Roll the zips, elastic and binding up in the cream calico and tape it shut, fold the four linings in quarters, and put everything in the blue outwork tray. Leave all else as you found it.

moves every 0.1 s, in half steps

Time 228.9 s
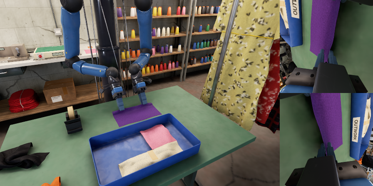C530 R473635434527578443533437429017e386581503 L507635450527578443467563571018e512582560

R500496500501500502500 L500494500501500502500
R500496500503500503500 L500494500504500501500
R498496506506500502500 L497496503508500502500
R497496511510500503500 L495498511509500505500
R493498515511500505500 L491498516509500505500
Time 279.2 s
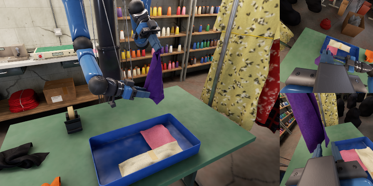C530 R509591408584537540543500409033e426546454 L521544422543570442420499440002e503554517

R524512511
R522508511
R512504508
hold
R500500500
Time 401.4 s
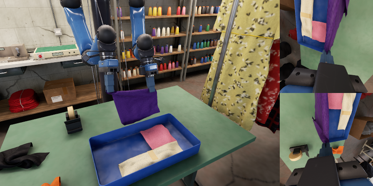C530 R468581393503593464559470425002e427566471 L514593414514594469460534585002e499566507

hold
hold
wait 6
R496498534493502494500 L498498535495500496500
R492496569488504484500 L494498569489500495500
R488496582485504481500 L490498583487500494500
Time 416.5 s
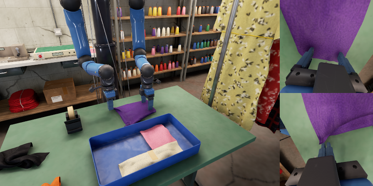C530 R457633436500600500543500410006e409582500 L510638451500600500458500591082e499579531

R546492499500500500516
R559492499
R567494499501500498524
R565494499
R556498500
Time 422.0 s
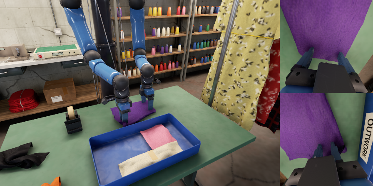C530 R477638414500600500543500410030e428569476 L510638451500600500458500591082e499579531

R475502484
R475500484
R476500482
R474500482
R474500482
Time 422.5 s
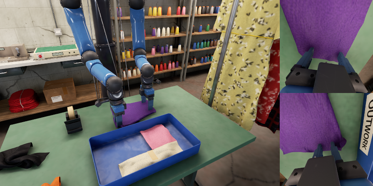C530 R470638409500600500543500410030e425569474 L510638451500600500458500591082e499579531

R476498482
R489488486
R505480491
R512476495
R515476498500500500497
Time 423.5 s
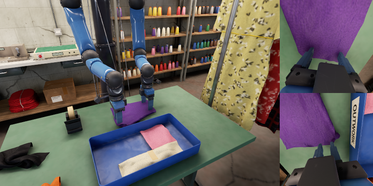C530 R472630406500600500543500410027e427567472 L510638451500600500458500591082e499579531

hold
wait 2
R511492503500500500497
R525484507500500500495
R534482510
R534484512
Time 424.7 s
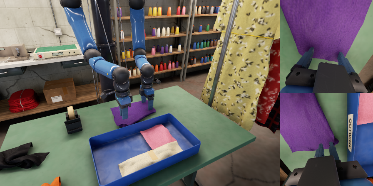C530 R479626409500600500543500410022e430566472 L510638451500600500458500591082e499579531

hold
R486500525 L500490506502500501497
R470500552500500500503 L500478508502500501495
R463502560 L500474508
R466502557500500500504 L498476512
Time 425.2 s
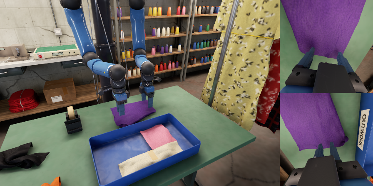C530 R473627419500600500542500409026e425572480 L510634453500600501458499591077e499579532

R470504552 L498484512500500500495
R474504546 L500492513
R475506541 L502496515500500500495
R478508537502500501504 L501498517
R481506534 L499498516500500500495
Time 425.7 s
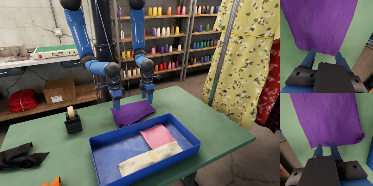C530 R466628431500600501543500409030e417579492 L510632457500600500458500591062e498581535

R483506530 L499496516
R484510526 L500498515500500500495
R487512523 L501500511
R490514520 L500504508500500500495
R490518518 L498508508
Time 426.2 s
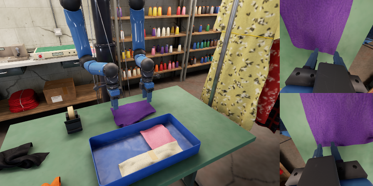C530 R462631437500600501542501409030e412581498 L510633460500600500458500591052e498582539

R492520514 L498512506500500500495
R493520510 L499514504
R496512505 L499510502500500500495
hold
L500500500500500500495
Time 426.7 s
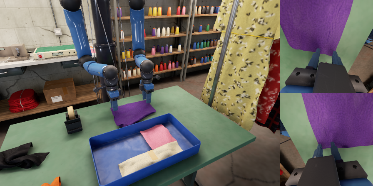C530 R461635439500600501543501409030e410582500 L510635461500600500458500591037e498582540

R500500500
L500498500500500500495
hold
R500500500 L500500500
R501504498 L500504500
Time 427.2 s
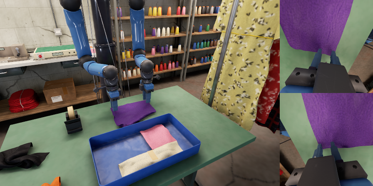C530 R461635439500600501543501409030e410582500 L510635461500600500458500591032e498582540

R501506496 L500506500
R501506498 L500506500
R501506498 L500508500500500500497
R500508500 L500510500
R500510500 L500510500
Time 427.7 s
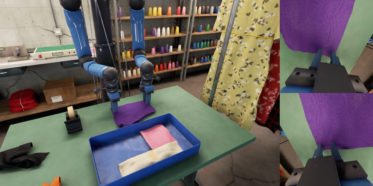C530 R461637439500600501543501409030e410582500 L510638461500600501458499591032e498582540

R500510500 L500508500
R500506500 L500506500
R500502500
R500502500500500500496 L500502500500500500497
hold
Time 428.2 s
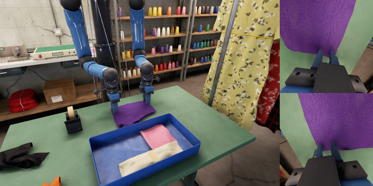C530 R461638439500600501542500409030e410582500 L510638461500600500458500591026e498582540

hold
hold
hold
hold
R499502502500500500496 L500502500500500500495
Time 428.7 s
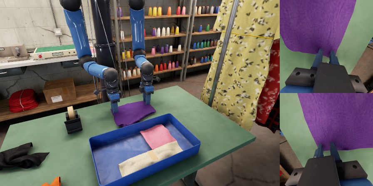C530 R461638439500600500542500409022e410582500 L510638461500600500458500591026e498582540

hold
hold
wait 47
R500502500500500500495 L499502502500500500496
hold
hold
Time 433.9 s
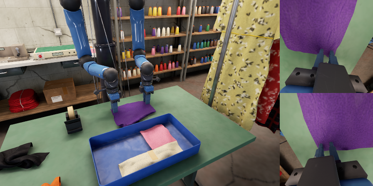C530 R461638439500600500542500409022e410582500 L510638461500600500458500591020e498582540

hold
hold
hold
hold
hold
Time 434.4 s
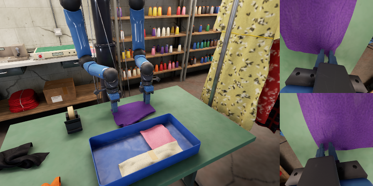C530 R461638439500600500542500409017e410582500 L510638461500600500458500591017e498582540

R500502500502500501496 L502502501502500501496
hold
L500502500
hold
hold
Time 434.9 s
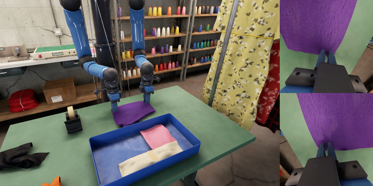C530 R461638439500600501542501409013e410582500 L510638461500600500458500591013e498582540

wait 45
R499502502500500500497 L500502500500500500496
R499502502500500500497
R500502500500500500505
hold
hold
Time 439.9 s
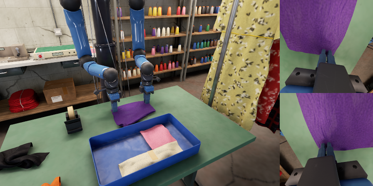C530 R461638439500600500542500409008e410582500 L510638461500600500458500591009e498582540

hold
R499502502500500500497 L499502502500500500497
hold
R500502500500500500507 L500502500500500500506
hold
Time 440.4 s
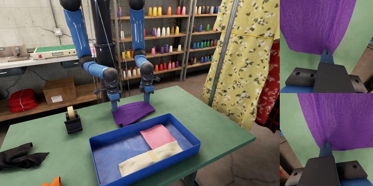C530 R461638439500600500542500409000e410582500 L510638461500600500458500591002e498582540

L500502500500500500497
R500502500502500501497 L500502500500500500497
R500502500502500501497
hold
hold
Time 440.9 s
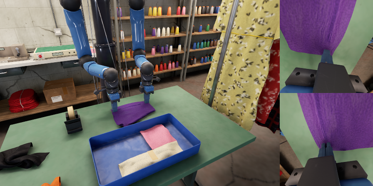C530 R461638439500600501542501409005e410582500 L510638461500600500458500591000e498582540

R500502500500500500504
R500502500500500500490
hold
hold
hold
hold
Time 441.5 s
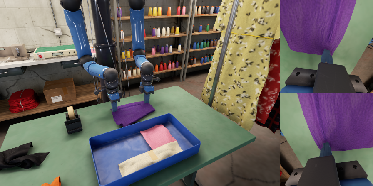C530 R462638439500600500542500409000e410582500 L510638461500600500458500591000e498582540

hold
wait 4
R501486496496500499500 L501486496497500497500
R502470492490500497500 L504470493493500496500
R505464491489500495500 L505462491489500495500
R505464491489500495500 L505464491489500495500
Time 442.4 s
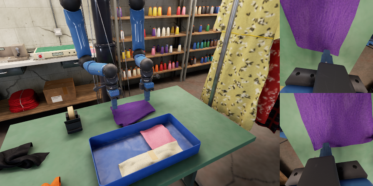C530 R462632437503600494542493410000e409582501 L511632459503600494458507591000e497582541

R505462491489500495500 L505464491489500495500
R505466491489500495500 L505466491489500497500
R502480494 L502478494
R501494498498500499500
hold
hold
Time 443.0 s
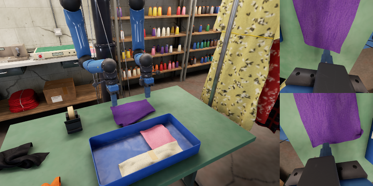C530 R463626435506599488542486410000e408583502 L511626458505599488459513590000e497583543

R499502502502500501511 L499502502502500501511
R499502504504500501523 L499504504504500501523
R499504504504500501500 L496506505504500501500
R498508506503500503534 L496506505504500501534
R498510508503500503500 L496508505504500501500
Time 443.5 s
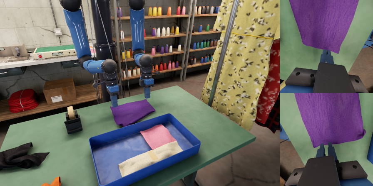C530 R463628436504599490542489410022e409583502 L511628459504599491458510590009e497582542

R498510508506500502500 L496510505504500501500
R497512510506500502500 L496512507505500504500
R495514511505500504500 L495516509507500504500
R493520515507500504500 L495520509508500502500
R493522515508500502500 L495520509506500502500
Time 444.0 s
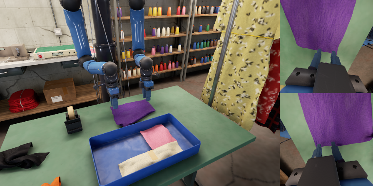C530 R462632439502600496542496410034e409583502 L510632461502600496458504591034e497582541

R494520513508500502500 L498520508505500504500
R495518511505500504500 L498518508507500504500
R498514506504500501500 L499516504
R499512502502500501500 L500514500
R500510500 L500510500
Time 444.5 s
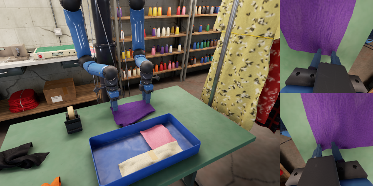C530 R461636441500600501542501409034e409583502 L509637462500600501458499591034e498582541

R500510500 L498508499
R500508500 L498508501
R500506500 L500506500
hold
L500502500
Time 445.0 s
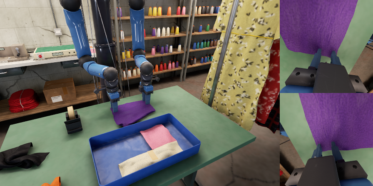C530 R461638441500600500542500409034e409583502 L509638462500600500458500591034e497582541

hold
hold
R500502500500500500495 L500502500500500500495
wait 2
R500502500500500500495
L500502500500500500495
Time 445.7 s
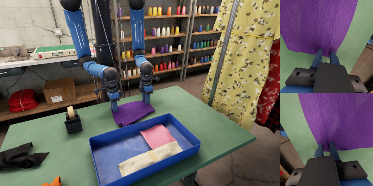C530 R461638441500600500542500409024e409583502 L509638462500600500458500591024e497582541

R500502500502500501495
L499502502502500501495
R500502500500500500495
L500502500500500500495
R499502502500500500495
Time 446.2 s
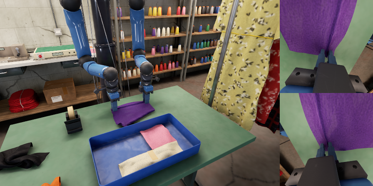C530 R461638441500600500542500409009e409583502 L509638462500600500458500591014e497582541

L500502500500500500495
R500502500500500500497
L500502500500500500497
R500502500502500501497
L500502500500500500497
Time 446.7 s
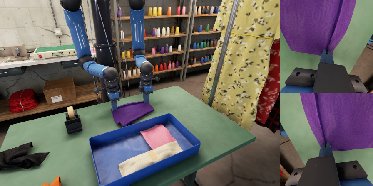C530 R461638441500600501542501409002e409583502 L509638462500600500458500591002e497582541

R500502500500500500500
R500502500500500500504
L501502502502500501504
hold
L500502500
hold
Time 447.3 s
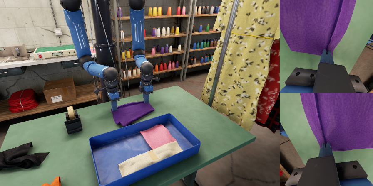C530 R461638441500600501542501409002e409583502 L509638462500600501458499591002e497582541

hold
hold
hold
R505480491494500498500 L504480493495500496500
R510458480489500495500 L507458483487500494500
R512448474485500493500 L508448480485500493500
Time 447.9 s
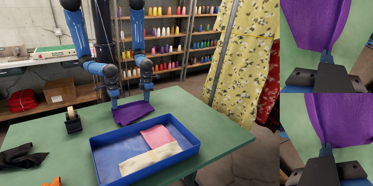C530 R462632438502600495542495410002e409583502 L510632460502600495458506591002e497582541

R512448474485500493500 L510448480487500494500
R514448475485500493500 L511448476487500494500
R515448471487500494500 L512448474485500493500
R514446469489500495500 L512446472487500494500
R514446469489500495500 L513446471489500495500
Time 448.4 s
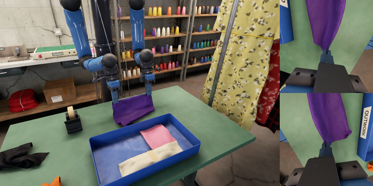C530 R466618431508598483541481411002e411582500 L513618453508598482459519589002e497582540

R516446469489500495500 L516446469489500495500
R514446469489500495500 L516446467489500495500
R515444465489500495500 L517444465489500495500
R517446465489500495500 L517446465491500495500
R517448465489500497500 L515448465491500495500
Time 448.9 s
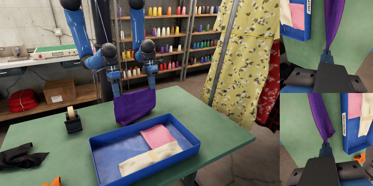C530 R470603421513595473540470414002e415580494 L518603443513596473460530587002e499580532

R517450465490500497500 L515450465489500495500
R516452467493500496500 L515450465491500495500
R514454467493500496500 L516452467492500498500
R514456467492500498500 L516456467492500498500
R516456467492500498500 L516458467493500496500
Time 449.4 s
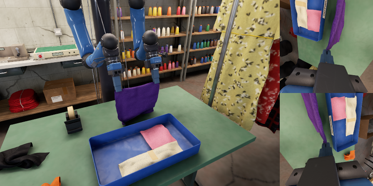C530 R474590412516593466539462416002e421576486 L522590434516593466461538584002e501576523

R516456467493500496500 L516458467495500496500
R516458467493500496500 L514458467494500498500
R516460467495500496500 L514460467492500498500
R514464469494500498500 L516464469493500496500
R508478481 L510476482
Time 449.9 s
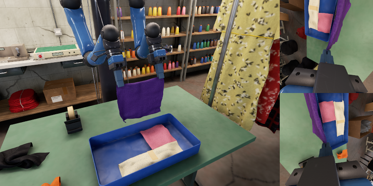C530 R479579403518590461538457418002e426571479 L526579425518590461463543582002e503571514

R504492495
hold
hold
hold
hold
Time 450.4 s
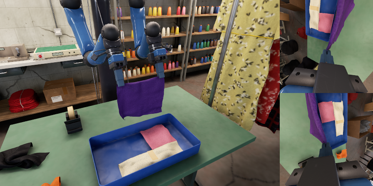C530 R479579403518590461538457418002e427570478 L526579425519590461463544582002e503570514

hold
hold
hold
hold
hold
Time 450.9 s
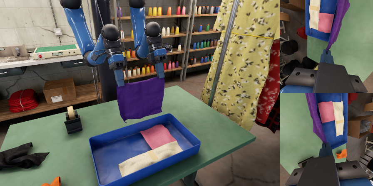C530 R479579403518590461538457418002e427570478 L526579425518590461463544582002e503570514

hold
hold
hold
hold
hold
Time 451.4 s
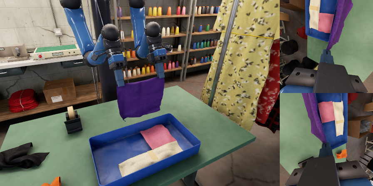C530 R479579403518590461538457418002e427570478 L526579425518590461463544582002e503570514

hold
hold
hold
hold
hold
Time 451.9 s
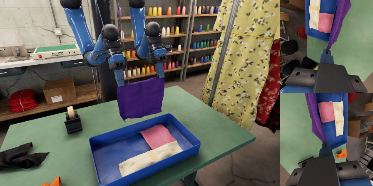C530 R479579403518590461538457418002e427570478 L526579425518590461463544582002e503570514

R505506489 L506506487
R509512478 L511512476
R509514478 L511516478
R507516483 L507516485
R504518493 L502516494
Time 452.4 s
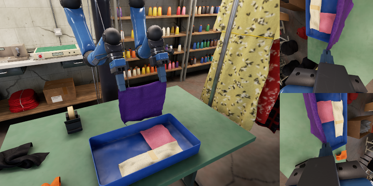C530 R481583398518590461538457418002e428569476 L528583420518590461463543582002e504569512

R499518502 L499518502
R498520508 L496520507
R495520509 L495522509
R495522511 L495522509
R495524511 L495522509
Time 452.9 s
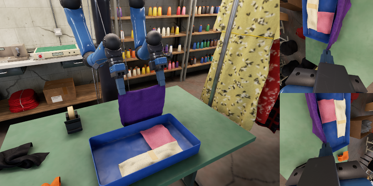C530 R480589400518590461538457418002e426571479 L527589422519590460463544582002e503571515

R493524517 L493524517
R489522524 L491524524
R486522531502500501500 L486522531501500502500
R483522537 L483522537
R482524540 L482524540502500501500
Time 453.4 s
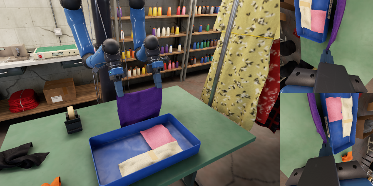C530 R476595408518591462538458418002e421576486 L524596430517590461462543582002e501576523

R482526540502500501500 L482526540
R482528538504500501500 L482528538504498501500
R482530538506500502500 L482530538508500502500
R482534538507500504500 L482534538507500504500
R482536538507500504500 L482538538507500504500
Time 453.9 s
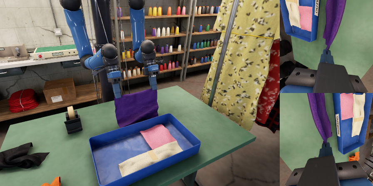C530 R471604419516593466539462416002e415580495 L519604441516593466461538584002e499580533

R482538538507500504500 L482536538507500504500
R483538537508500502500 L483536537508500502500
R483538535510500503500 L483540535510500503500
R483540535511500505500 L483542535511500505500
R486542533511500505500 L484542533511500505500
